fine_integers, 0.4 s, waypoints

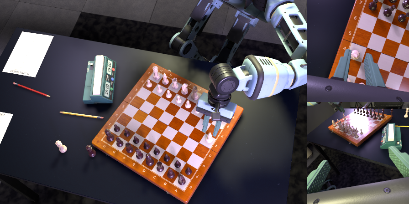R 339 -262 264, 49 78 -39, 85 -52 1, 110. L 605 383 107, 39 11 -92, 25 -97 -1, 25. Base. Camera 1041 638 1232, -31 -37 -88, -65 76 -8
33914,-26201,26437,-19572,-11044,-13130,11000,60483,38287,10651,-29965,-3775,-6241,2535,0,0,0

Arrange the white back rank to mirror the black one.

33927,-26204,26437,-19570,-11041,-13130,11000,60424,38228,6212,-29956,-3789,-6262,2535,-5,4,-1
